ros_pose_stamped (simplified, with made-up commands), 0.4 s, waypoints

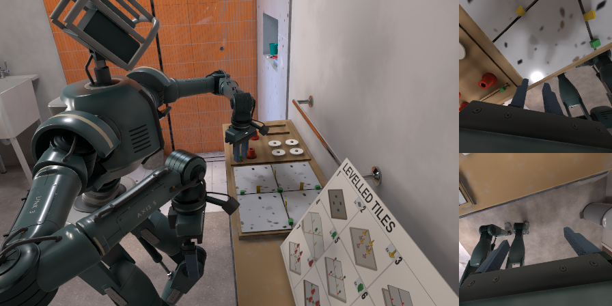R 319 -286 128, -1 0 -100, 16 -99 0, 110. L 355 217 94, -7 12 -99, -59 -81 -5, 30. Base. Camera 494 -786 635, -16 87 -46, 99 15 -5
right_pose: {position: {x: 0.3195, y: -0.2864, z: 0.1283}, orientation: {x: -0.997, y: -0.080, z: 0.003, w: 0.001}}
right_gripper: {position: 0.1100}
left_pose: {position: {x: 0.3548, y: 0.2168, z: 0.0935}, orientation: {x: -0.950, y: 0.306, z: 0.052, w: 0.044}}
left_gripper: {position: 0.0298}
base: {forward: 0.0000, left: 0.0000, turn_left: 0.000}

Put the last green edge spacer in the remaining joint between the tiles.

right_pose: {position: {x: 0.3195, y: -0.2863, z: 0.1285}, orientation: {x: -0.997, y: -0.080, z: 0.003, w: 0.001}}
left_pose: {position: {x: 0.3443, y: 0.2880, z: 0.0919}, orientation: {x: -0.855, y: 0.508, z: 0.078, w: 0.063}}
base: {forward: 0.0000, left: -0.0001, turn_left: 0.000}
